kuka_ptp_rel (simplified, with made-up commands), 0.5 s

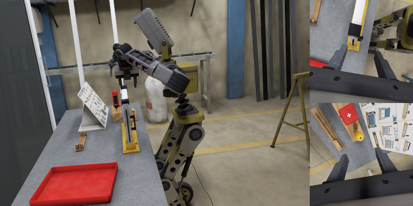R joints 106 85 -81 118 -90 106 -48, 364 -402 1064, 21 -14 -97, 96 -16 23, 59. L joints 142 81 -108 121 137 -92 139, 292 239 1132, -1 -50 -87, -100 1 0, 59. Torso joints 386. Base. Camera 315 1518 1436, -11 -95 -31, -99 14 -8

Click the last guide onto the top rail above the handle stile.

END
